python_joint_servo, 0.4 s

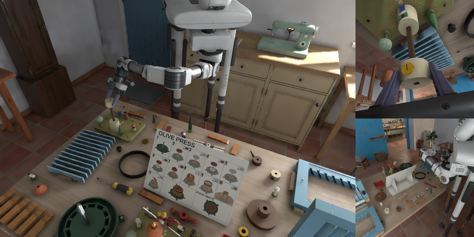R joints 34 106 95 112 112 85 79, 317 -555 218, 37 -44 -82, 76 65 -1, 51. Torso joints 683. Base. Camera 1385 -336 972, -76 11 -64, 13 99 2
arm.servo_j([0.601, 1.842, 1.654, 1.962, 1.955, 1.477, 1.381])
arm.gripper.move(0.051)
torso.move(0.683)
base.move(0.000, 0.000, 0.000)

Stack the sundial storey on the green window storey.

arm.servo_j([0.621, 1.797, 1.731, 1.966, 2.032, 1.452, 1.329])
arm.gripper.move(0.046)
